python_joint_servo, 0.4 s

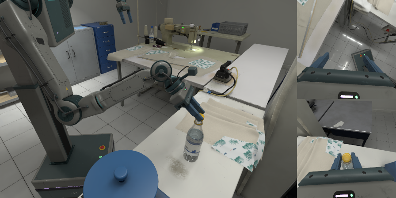R joints 23 20 94 -2 -74 -153, 709 -451 235, 66 -35 -67, -47 -88 1, 31. L joints -4 113 130 -77 54 18, 443 384 428, 27 -17 -95, -38 -92 6, 110. Torso joints 820. Camera 483 -888 594, 8 83 -55, 100 -8 1
right.servo_j([0.409, 0.350, 1.645, -0.033, -1.299, -2.670])
right.gripper.move(0.031)
left.servo_j([-0.067, 1.974, 2.268, -1.342, 0.936, 0.306])
left.gripper.move(0.110)
torso.move(0.820)

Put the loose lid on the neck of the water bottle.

right.servo_j([0.404, 0.348, 1.638, -0.036, -1.288, -2.669])
right.gripper.move(0.000)
left.servo_j([-0.069, 1.976, 2.267, -1.340, 0.934, 0.305])
